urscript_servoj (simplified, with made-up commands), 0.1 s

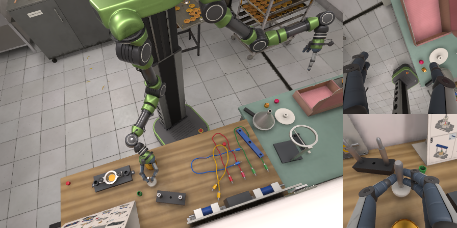R joints 59 -17 104 -111 74 -158, 423 -484 927, 77 -43 -48, -49 -87 0, 8, tips 0 -13 144, 12 12 146, -12 12 146. L joints 59 42 69 43 -113 91, 458 702 1069, 4 3 -100, 69 -73 0, 126, tips 0 75 145, 12 -74 147, -12 -74 147. Torso joints 716. Base. Camera 747 -428 2047, -45 22 -87, 58 81 -10
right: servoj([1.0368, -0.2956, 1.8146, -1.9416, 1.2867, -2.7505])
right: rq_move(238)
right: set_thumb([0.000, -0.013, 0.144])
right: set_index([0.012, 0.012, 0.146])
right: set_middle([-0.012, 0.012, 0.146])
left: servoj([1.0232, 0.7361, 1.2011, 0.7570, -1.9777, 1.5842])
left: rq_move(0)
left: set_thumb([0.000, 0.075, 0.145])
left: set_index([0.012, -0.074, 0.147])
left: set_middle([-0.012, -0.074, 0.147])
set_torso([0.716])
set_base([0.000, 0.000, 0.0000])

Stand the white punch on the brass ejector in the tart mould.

right: servoj([1.0360, -0.2972, 1.8212, -1.9423, 1.2876, -2.7456])
right: rq_move(255)
right: set_thumb([0.000, -0.001, 0.139])
right: set_index([0.012, 0.001, 0.142])
right: set_middle([-0.012, 0.001, 0.141])
set_base([0.000, 0.000, 0.0004])
